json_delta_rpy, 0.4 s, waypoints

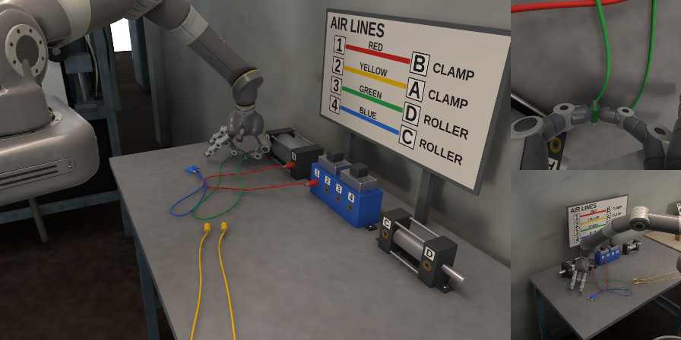R 725 329 24, 16 22 -96, -64 76 6, 7, tips 0 -18 158, 30 121 160, 0 13 160, -30 126 155. Base. Camera 0 -684 560, 54 72 -43, 80 -60 0

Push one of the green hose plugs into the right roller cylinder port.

{"arm": {"position": {"x": -29.4, "y": -137.5, "z": 48.1}, "rotation": {"roll": 5.5, "pitch": 0.6, "yaw": -9.6}, "grip": 0.00, "thumb": {"thumb_x": 0.0, "thumb_y": 11.9, "thumb_z": -6.7}, "index": {"index_x": 0.0, "index_y": 0.2, "index_z": 0.5}, "middle": {"middle_x": 0.0, "middle_y": -18.4, "middle_z": -10.9}, "ring": {"ring_x": 0.0, "ring_y": 0.1, "ring_z": -0.1}}, "base": {"forward": 0.2, "left": 0.0, "turn_left": 0.0}}
